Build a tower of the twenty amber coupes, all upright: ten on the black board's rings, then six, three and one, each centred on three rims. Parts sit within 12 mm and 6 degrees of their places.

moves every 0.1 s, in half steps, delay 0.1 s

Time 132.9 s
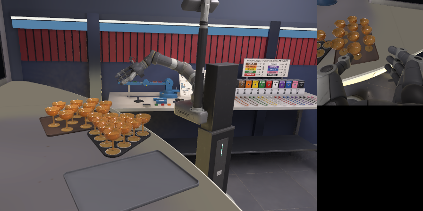C517 R440587683422557475469500595096t500439676i530558678m500559678r470558678e557576771

B500500512
B499500528
B500500542
R498500497 B500500545
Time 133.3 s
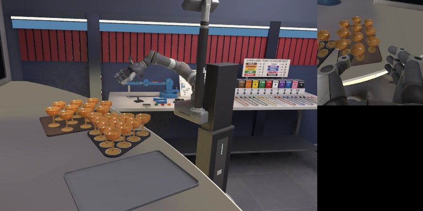C517 R440587671424557469462500593096t500439676i530558678m500559678r470558678e549577769

R500500497 B500500536
B500500518
R502500506
hold
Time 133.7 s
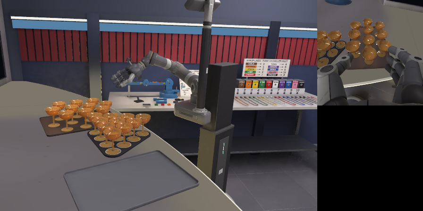C517 R440587661426557464456500590096t500439676i530558678m500559678r470558678e542576766

hold
hold
hold
R487526493
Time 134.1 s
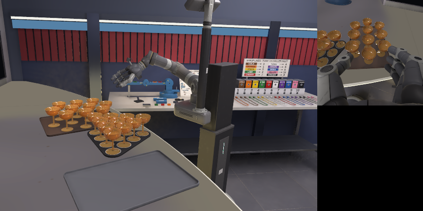C517 R440587661426557464456500590096t500439676i530558678m500559678r470558678e542576766

R472556483
R461578475e457546490
R457584473e452558486
R458576474e455556484
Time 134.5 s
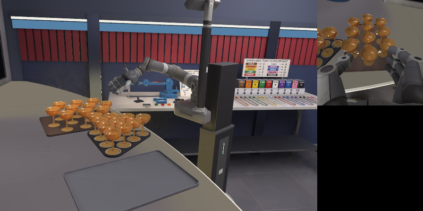C517 R432603657427557464456500590096t500439676i530558678m500559678r470558678e534585763

R460564478500500500500e462550483
R463556481
R467552483
R473534488
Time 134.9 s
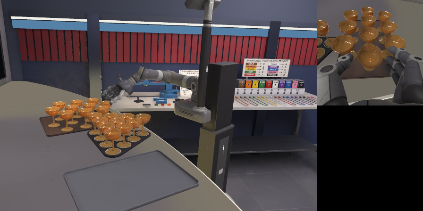C517 R423616652427558464456500590096t500439676i530558678m500559678r470558678e526594759

R487520493e490524493
R494508499
hold
hold
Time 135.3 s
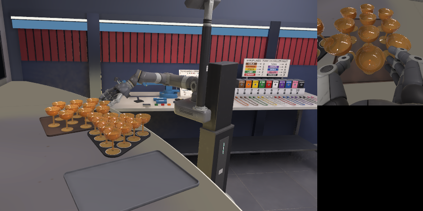C517 R421618651427558464456500590096t500439676i530558678m500559678r470558678e524597758

hold
R500500500
hold
hold
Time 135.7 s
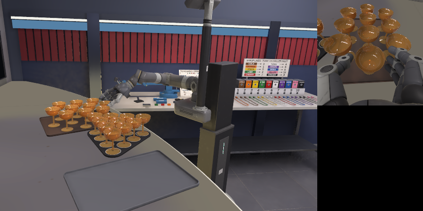C517 R421618651427557464456500590096t500439676i530558678m500559678r470558678e524597758

hold
Rt500509500i500491500m500492500r500491500
Rt500511500i500489500m500489500r500489500
Rt500501500i500499500m500501500r500499500
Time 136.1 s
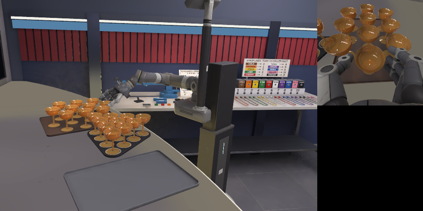C517 R421618651427557464456500590085t500445676i530552678m500553678r470552678e524597758

Rt500502500i500501500m500501500r500501500
Rt500502499i500497500m500497499r500496500
Ri500495500m500496499r500495500
Rt500504500i500495500m500495500r500495500
